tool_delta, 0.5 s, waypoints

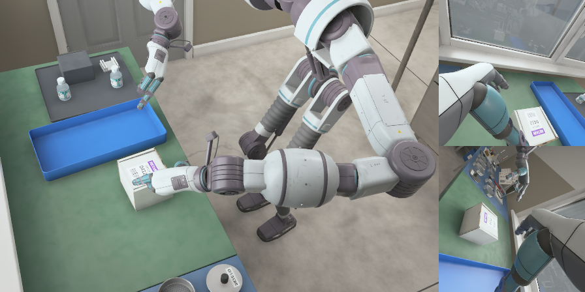R -203 1004 1161, -50 82 -27, 11 -25 -96, 86, tips 21 -14 152, 21 130 153, 9 54 93. L -109 984 815, -29 66 69, 90 -6 44, 85, tips 21 13 152, 21 -129 153, 9 -54 92. Base. Camera 1234, 4 73 68, 100 -5 0

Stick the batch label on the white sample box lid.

done
